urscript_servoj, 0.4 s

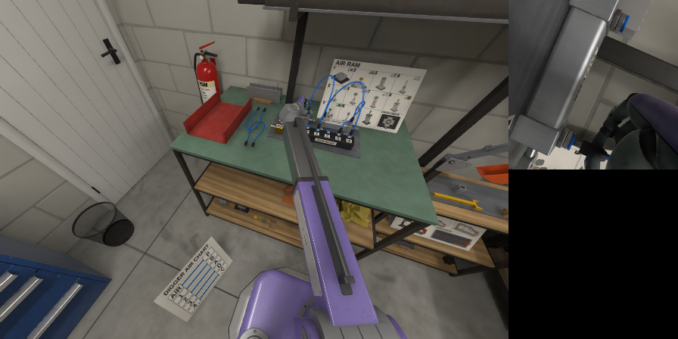R joints -23 94 246 -67 -44 -7, 914 195 907, 54 -79 -30, 83 55 5, 0, tips 18 37 103, 19 58 103, 7 33 70, -8 29 64, -17 31 56. Torso joints 420. Base. Head 20 50. Camera 28 198 1396, 60 22 -77, 34 -94 0
servoj([-0.4055, 1.6490, 0.246, -1.1718, -0.7658, -0.1169])
rq_move(255)
set_thumb([0.018, 0.037, 0.103])
set_index([0.019, 0.058, 0.103])
set_middle([0.007, 0.033, 0.070])
set_ring([-0.008, 0.029, 0.064])
set_little([-0.017, 0.031, 0.056])
set_torso([0.420])
set_base([0.000, 0.000, 0.0000])
set_head([0.3505, 0.8735])

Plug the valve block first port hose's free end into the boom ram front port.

servoj([-0.4049, 1.6392, 0.245, -1.1801, -0.7619, -0.1059])
rq_move(254)
set_thumb([0.021, 0.054, 0.091])
set_index([0.023, 0.041, 0.090])
set_middle([0.007, 0.032, 0.070])
set_ring([-0.008, 0.028, 0.063])
set_little([-0.017, 0.031, 0.057])
